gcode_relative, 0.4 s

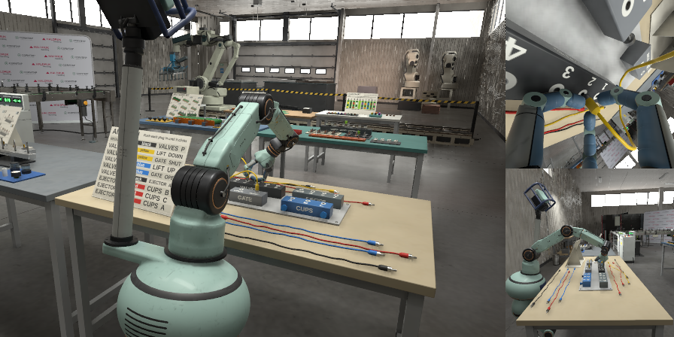R 577 145 73, -13 64 -76, -9 75 65, 23, tips 0 -16 129, 18 10 133, -19 10 132. Base. Camera -807 -483 510, 89 39 -25, 41 -91 3

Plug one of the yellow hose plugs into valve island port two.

G91 G1 X-0.3 Y0.6 Z0.2 A-7.7 B-1.4 C0.1 S29.6
M100 (thumb) 0.0 -3.2 1.8
